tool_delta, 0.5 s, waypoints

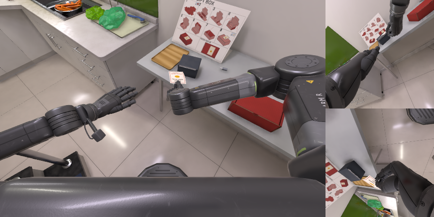R 72 459 420, 0 9 100, 0 100 -9, 0, tips 15 41 124, 23 51 125, 5 51 125, -10 42 56, -22 41 51. L -170 484 286, 18 95 25, -55 31 -77, 28, tips 55 -104 74, 26 -141 100, 4 -153 102, -17 -145 97, -40 -124 85. Base. Head 0 58. Camera 1456, 0 85 53, 100 0 0

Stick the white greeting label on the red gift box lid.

R500500500t501519492i498490496m500490495r500500500l500500500 L500500500500500500501t500500500i500498497m500501501r500500501l500499499 B505479426
